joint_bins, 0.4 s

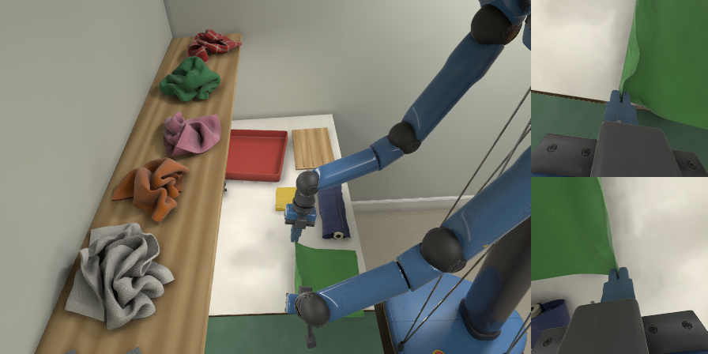R joints -17 28 54 4 -68 -75, 621 -31 827, 22 14 -97, 98 0 22, 2. L joints 12 32 42 37 -73 -118, 625 202 825, 18 -56 -81, -97 1 -22, 2. Torso joints 759. Base. Camera 629 779 1855, 6 -73 -68, -100 -1 -8

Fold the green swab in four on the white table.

123 102 174 120 126 134 0 131 98 185 127 120 133 14 128 128 128 128
